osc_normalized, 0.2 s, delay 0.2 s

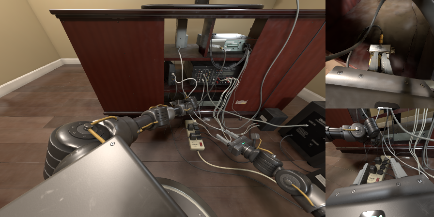R 613 73 97, 32 92 -24, 94 -33 0, 60. L 713 500 21, 15 80 -58, 85 -40 -33, 11. Head 45 41. Camera 110 59 616, 53 53 -66, 70 -71 0

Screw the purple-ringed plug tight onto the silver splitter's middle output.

[0.000, 0.000, 0.000, 0.000, 0.000, 0.000, -0.08, -0.003, 0.003, -0.003, -0.074, -0.167, 0.011, 0.63, 0.000, 0.000]
